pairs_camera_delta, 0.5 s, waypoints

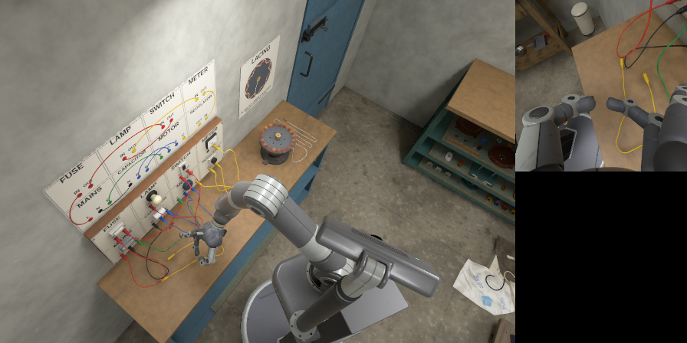R -247 357 1407, -48 81 34, -52 -58 63, 16, tips 0 -21 157, 30 123 159, 0 19 160, -30 125 157. Base. Camera 2381, 7 -53 -85

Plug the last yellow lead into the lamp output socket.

position x=-38 y=+44 z=+23 rotation rx=+1.2 ry=-3.1 rz=-7.6 grip=+1 thumb thumb_x=+0 thumb_y=+0 thumb_z=+0 index index_x=+0 index_y=+2 index_z=-1 middle middle_x=+0 middle_y=+0 middle_z=+0 ring ring_x=+0 ring_y=+0 ring_z=+0 | base forward=+0 left=+0 turn_left=+0.0
